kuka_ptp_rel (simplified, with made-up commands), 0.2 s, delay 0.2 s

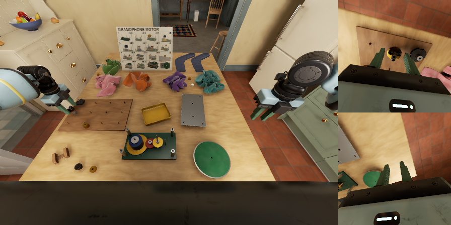R joints 119 69 -94 114 92 -90 54, 442 -359 165, 0 0 -100, -16 -99 0, 28. L joints 103 52 -88 48 -91 80 -94, 580 546 57, 0 0 -100, 100 1 0, 53. Torso joints 429. Base. Head 0 52. Camera 177 0 532, 62 0 -79, 0 -100 0

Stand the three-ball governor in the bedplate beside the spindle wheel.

L: PTP_REL {A1 -0.08, A2 -0.10, A3 0.02, A4 -0.27, A5 0.04, A6 -0.07, A7 -0.19}
